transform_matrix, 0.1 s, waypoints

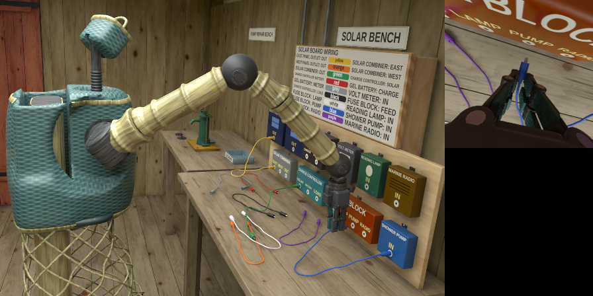R 834 -529 88, 10 0 -99, -8 -100 0, 14. Base. Camera -94 -1675 726, 36 90 -26, 93 -36 5
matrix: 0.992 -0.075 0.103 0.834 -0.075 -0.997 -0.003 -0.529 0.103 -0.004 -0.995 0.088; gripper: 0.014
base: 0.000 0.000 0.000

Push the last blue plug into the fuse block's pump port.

matrix: 0.992 -0.066 0.105 0.834 -0.066 -0.998 -0.006 -0.528 0.105 -0.001 -0.994 0.088; gripper: 0.008
